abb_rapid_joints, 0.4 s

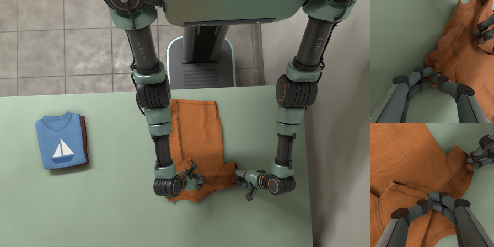R joints 32 -5 45 25 -77 -56, 571 -79 33, 0 47 -88, 60 71 38, 0, tips 0 -4 142, 12 2 144, -12 6 145. L joints 37 -5 35 24 -72 45, 582 83 23, 0 -45 -89, -64 -68 35, 0, tips 0 7 144, 12 -6 145, -12 -8 146. Torso joints 845. Base. Camera 427 -129 1215, -6 1 -100, 5 100 1
T_ROB_R: MoveAbsJ [32.3,-4.9,45.0,24.6,-76.9,-56.2], vmax, fine, tool0;
T_ROB_R: g_MoveTo 0.0;
T_ROB_R: Set_thumb [0.0,-3.6,142.3];
T_ROB_R: Set_index [11.5,2.3,143.9];
T_ROB_R: Set_middle [-11.5,6.0,145.0];
T_ROB_L: MoveAbsJ [37.4,-4.7,34.8,24.4,-72.2,45.3], vmax, fine, tool0;
T_ROB_L: g_MoveTo 0.0;
T_ROB_L: Set_thumb [0.0,6.7,143.7];
T_ROB_L: Set_index [11.5,-6.3,145.5];
T_ROB_L: Set_middle [-11.5,-7.7,145.5];
Set_torso [844.5];
Set_base [0.0,0.0,0.0];

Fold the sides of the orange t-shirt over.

T_ROB_R: MoveAbsJ [33.5,-5.2,42.3,24.6,-75.4,-56.6], vmax, fine, tool0;
T_ROB_R: g_MoveTo 6.4;
T_ROB_R: Set_thumb [0.0,-14.8,144.8];
T_ROB_R: Set_index [11.5,13.3,146.0];
T_ROB_R: Set_middle [-11.5,13.6,146.1];
T_ROB_L: Set_thumb [0.0,-0.8,140.3];
T_ROB_L: Set_index [11.5,-0.8,143.2];
T_ROB_L: Set_middle [-11.5,-1.4,142.5];
Set_base [0.0,0.2,0.0];
